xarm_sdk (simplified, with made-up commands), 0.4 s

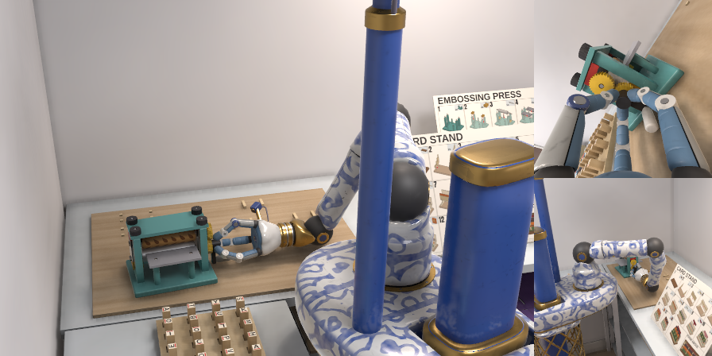R 472 188 73, 20 98 4, -2 5 -100, 15, tips 0 -15 146, 13 8 145, -14 8 146. Base. Camera -883 790 935, 80 -43 -43, -48 -88 -1
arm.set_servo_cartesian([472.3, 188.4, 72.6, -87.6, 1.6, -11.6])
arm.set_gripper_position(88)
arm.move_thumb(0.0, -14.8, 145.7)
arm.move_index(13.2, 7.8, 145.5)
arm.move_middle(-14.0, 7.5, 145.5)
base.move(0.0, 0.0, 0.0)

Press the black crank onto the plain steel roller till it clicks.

arm.set_servo_cartesian([472.4, 192.5, 72.5, -87.6, 1.6, -11.5])
arm.set_gripper_position(152)
arm.move_thumb(0.0, -20.8, 143.6)
arm.move_index(17.2, 10.8, 144.5)
arm.move_middle(-18.0, 10.5, 144.5)
base.move(0.1, 0.3, 0.1)
